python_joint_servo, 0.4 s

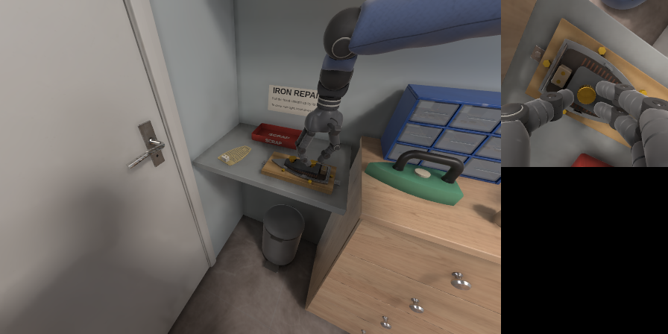R joints 127 23 -114 110 -72 29 65, 692 -44 938, 0 0 -100, -32 95 0, 27, tips 0 -25 176, 15 24 178, -15 24 178. Torso joints 472. Base. Camera 139 21 1300, 75 23 -62, 28 -96 0
arm.servo_j([2.223, 0.407, -1.981, 1.913, -1.250, 0.512, 1.135])
arm.gripper.move(0.027)
arm.move_thumb(0.000, -0.025, 0.176)
arm.move_index(0.015, 0.024, 0.178)
arm.move_middle(-0.015, 0.024, 0.178)
torso.move(0.472)
base.move(0.000, 0.000, 0.000)

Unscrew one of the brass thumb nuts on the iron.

arm.servo_j([2.172, 0.421, -1.911, 1.911, -1.322, 0.482, 1.900])
arm.move_index(0.015, 0.023, 0.178)
